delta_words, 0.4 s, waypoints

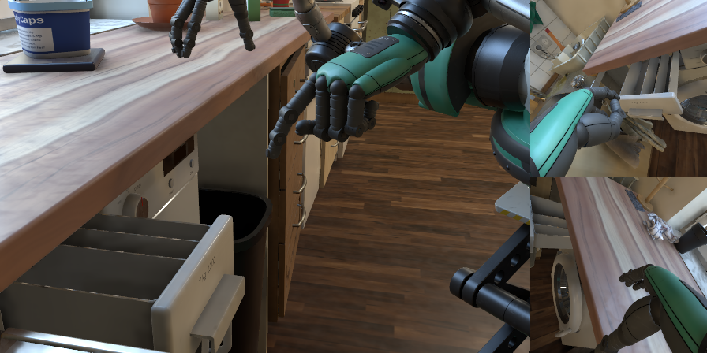R -75 128 917, 0 100 0, -85 0 -53, 96, tips 15 -12 123, 21 106 124, 4 106 125, -13 107 122, -28 104 102. L 71 193 566, -16 99 -2, 90 15 40, 0, tips 33 -78 94, 29 -110 121, 6 -40 64, -10 -38 58, -22 -38 55. Camera 1120, 0 36 93, 100 0 0

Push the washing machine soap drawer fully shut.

R right 0 L left 28 down 113 near 32 tipnear 4 cw 18 tipleft 19t500500500i500500500m500500500r500500500l500500500
